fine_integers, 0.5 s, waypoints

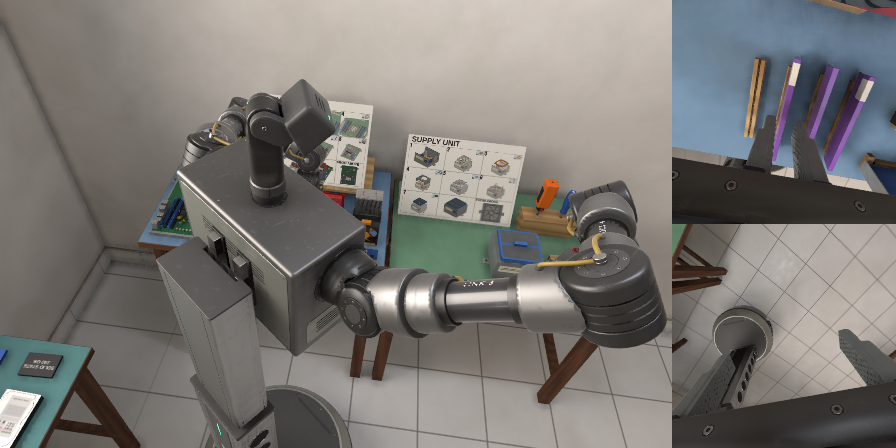R 400 -490 1320, 0 0 -100, 0 -100 0, 110. L 413 299 917, 0 0 -100, 62 -78 0, 18. Base. Camera -340 -548 2129, 50 47 -73, 72 -69 4
40015,-48995,132043,-31385,-17,25,11000,41334,29912,91675,-29618,-10337,-31,1840,0,0,0

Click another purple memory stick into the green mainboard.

40020,-48997,132046,-31381,-16,30,11000,41228,29933,88438,-29567,-10612,-3,1892,1,1,2
